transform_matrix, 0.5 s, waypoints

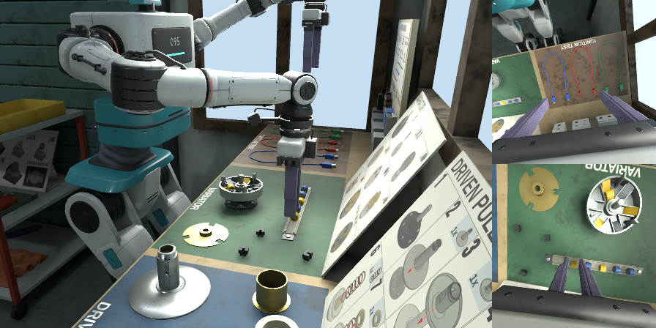R 523 -201 835, 0 0 -100, -5 100 0, 25. L 460 300 1082, 0 0 -100, 0 100 0, 128. Base. Camera 680 -951 1217, -31 89 -35, 94 33 0
right matrix: -0.999 -0.047 -0.001 0.523 -0.047 0.999 -0.001 -0.201 0.001 -0.001 -1.000 0.835; gripper: 0.025
left matrix: -1.000 0.000 0.000 0.460 0.000 1.000 -0.002 0.300 0.000 -0.002 -1.000 1.082; gripper: 0.128
base: 0.000 0.000 0.000

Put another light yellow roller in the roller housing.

right matrix: -0.999 -0.048 0.003 0.524 -0.048 0.999 0.000 -0.201 -0.003 -0.001 -1.000 0.832; gripper: 0.000
left matrix: -1.000 0.000 0.000 0.460 0.000 1.000 -0.001 0.301 0.000 -0.001 -1.000 1.081
